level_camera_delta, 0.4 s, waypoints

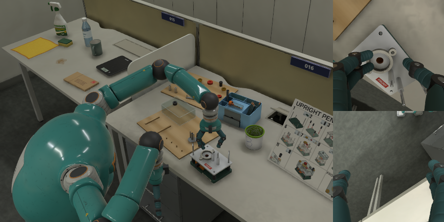R -98 970 843, 0 100 0, -6 0 100, 126, tips 0 -75 146, 12 74 147, -12 74 147. L 118 1090 1216, 2 100 1, 99 -2 -11, 49, tips 0 33 146, 12 -33 146, -12 -33 146. Base. Camera 1196, -4 59 81, 100 7 0

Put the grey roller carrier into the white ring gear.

R500500500 L519484579499463501479t500489500i500511500m500511500 B500500500
